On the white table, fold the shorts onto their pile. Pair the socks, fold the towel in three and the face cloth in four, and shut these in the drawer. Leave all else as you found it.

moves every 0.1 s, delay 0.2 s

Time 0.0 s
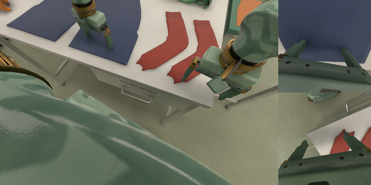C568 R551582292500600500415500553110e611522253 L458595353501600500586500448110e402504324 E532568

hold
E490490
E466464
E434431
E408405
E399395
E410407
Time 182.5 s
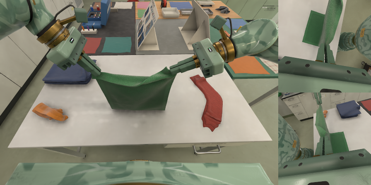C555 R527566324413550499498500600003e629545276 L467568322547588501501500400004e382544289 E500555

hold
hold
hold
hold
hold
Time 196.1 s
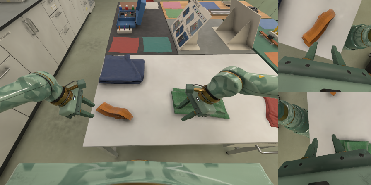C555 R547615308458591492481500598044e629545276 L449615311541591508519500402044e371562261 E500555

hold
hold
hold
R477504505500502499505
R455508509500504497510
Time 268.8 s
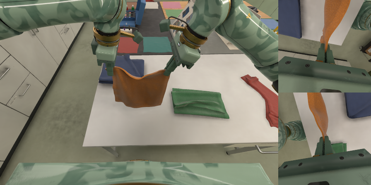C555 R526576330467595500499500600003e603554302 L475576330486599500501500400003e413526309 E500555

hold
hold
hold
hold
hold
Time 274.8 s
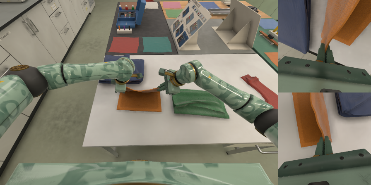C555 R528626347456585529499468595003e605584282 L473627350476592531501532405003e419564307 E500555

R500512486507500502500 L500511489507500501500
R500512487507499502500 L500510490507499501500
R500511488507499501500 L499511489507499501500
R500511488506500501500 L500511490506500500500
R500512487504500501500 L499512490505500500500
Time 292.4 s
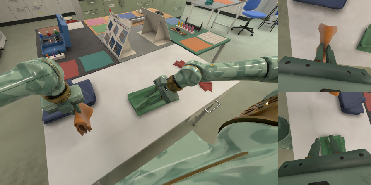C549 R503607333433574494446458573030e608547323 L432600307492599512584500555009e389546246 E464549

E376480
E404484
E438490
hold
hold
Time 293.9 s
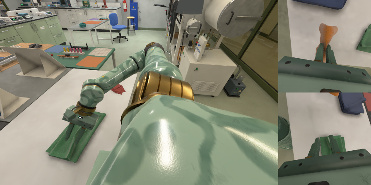C542 R434609305457574449410458515030e517549371 L401601237486599503522500598009e414548163 E420542

hold
hold
hold
hold
hold
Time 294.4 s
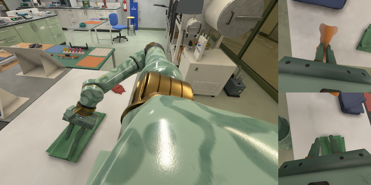C542 R434609305457574449410458515030e517549371 L401601237486599503522500598009e414548163 E420542

hold
hold
hold
hold
E510502
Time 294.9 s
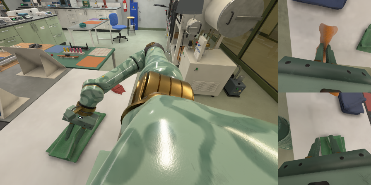C542 R434609305457574449410458515030e517549371 L401601237486599503522500598009e414548163 E420542

E533507
E564515
E597522
E624528
E642532
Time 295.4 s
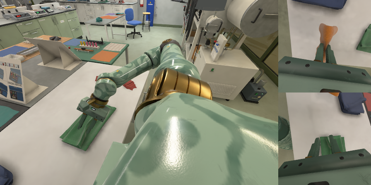C544 R447608316449574457414458530030e539548367 L403601254487599505538500593009e403547179 E430544

E649534
E644533
E627529
E600523
E566515
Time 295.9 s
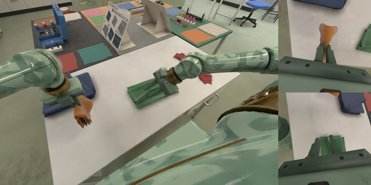C554 R518606333433574504458458580030e620546307 L444598318494599513591500541009e392545264 E473554

hold
hold
hold
hold
hold
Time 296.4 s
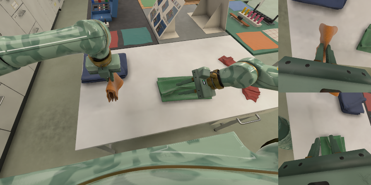C558 R545605325437574523483458589030e635545270 L470598333498599514599500513009e405544296 E490558

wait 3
B499497500
B497495500
B496492500
B495490500
B493487500
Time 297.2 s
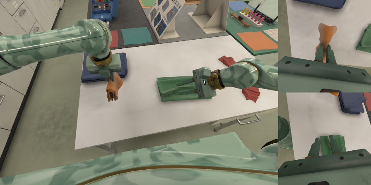C558 R545605325437574523483458589030e636545270 L470598333498599514599500513009e405544296 E490558

B492485500
B491482500
B490480500
B489478500
B488476500
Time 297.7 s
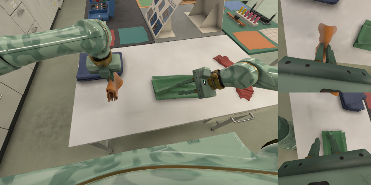C558 R545605325437574523483458589030e636545270 L470598333498599514599500513009e405544296 E490558

B486473500
B485471500
B485469500
B484468500
B483466500
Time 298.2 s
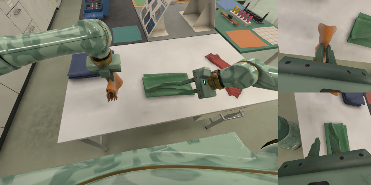C558 R545605325437574523483458589030e635545271 L470597333498599514599500513009e405544296 E490558

B482465500
B481463500
B480462499
B480460499
B480459500
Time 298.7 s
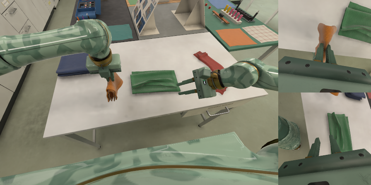C558 R545605325437574523483458589030e636545270 L470598333498599514599500513009e405544296 E490558

B479459500
B479458500
B478457500
B478457500
B478457500
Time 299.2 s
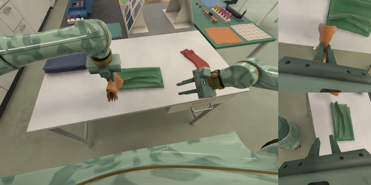C558 R545605325437574523483458589030e633545271 L470597333498599514599500513009e402544297 E490558

B478456500
B478456500
B478456500
B478457500
B478457499
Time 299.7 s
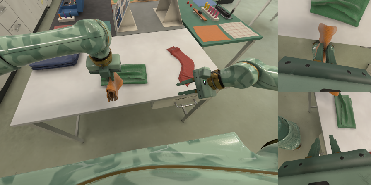C558 R545605325437574523483458589030e633545271 L470597333498599514599500513009e402544297 E490558

B479458499
B479459500
B479460500
B480460500
B481461500
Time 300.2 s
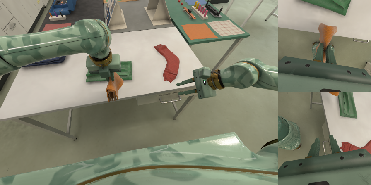C558 R545605325437574523483458589030e635545270 L470598333498599514599500513009e405544296 E490558

B481463500
B482465500
B483466500
B484468500
B485470500
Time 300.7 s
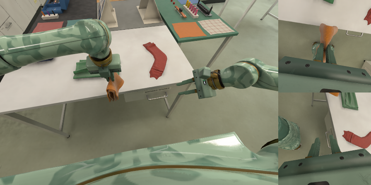C558 R545605325437574523483458589030e636545271 L470597333498599514599500513009e405544296 E490558

B485471500
B486473500
B488476500
B489478500
B490480500
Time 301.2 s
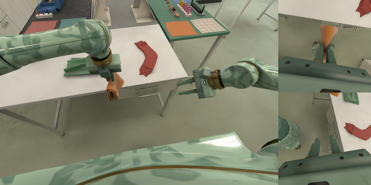C558 R545605325437574523483458589030e634545271 L470597333498599514599500513009e403544296 E490558

B491482500
B492485499
B493487500
B495490500
B496493500
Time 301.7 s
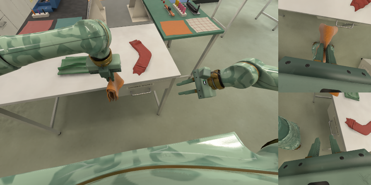C558 R545605325437574523483458589030e634545271 L470597333498599514599500513009e404544296 E490558

B498495500
hold
hold
hold
hold
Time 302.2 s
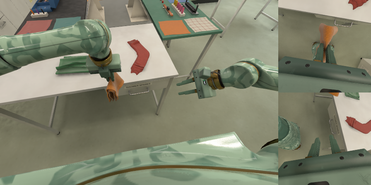C558 R545605325437574523483458589030e635545270 L470597333498599514599500513009e405544296 E490558

hold
hold
hold
hold
hold
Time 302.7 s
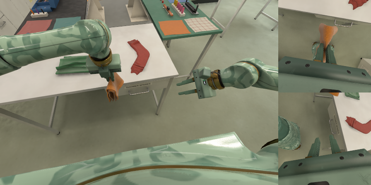C558 R545605325437574523483458589030e635545270 L470598333498599514599500513009e405544296 E490558

hold
hold
hold
hold
hold
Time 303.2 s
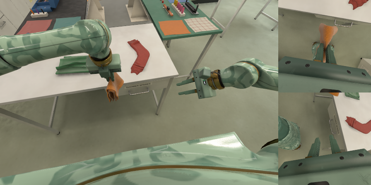C558 R545605325437574523483458589030e635545270 L470598333498599514599500513009e405544296 E490558

hold
hold
hold
hold
hold
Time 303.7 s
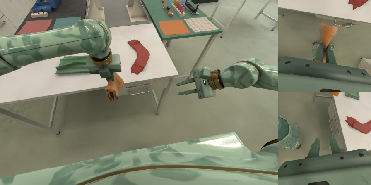C558 R545605325437574523483458589030e635545270 L470598333498599514599500513009e405544296 E490558

hold
hold
hold
hold
hold
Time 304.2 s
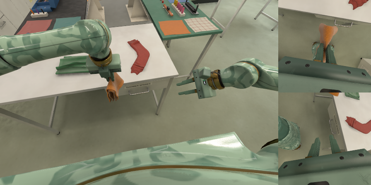C558 R545605325437574523483458589030e635545270 L470598333498599514599500513009e405544296 E490558

hold
hold
hold
hold
hold
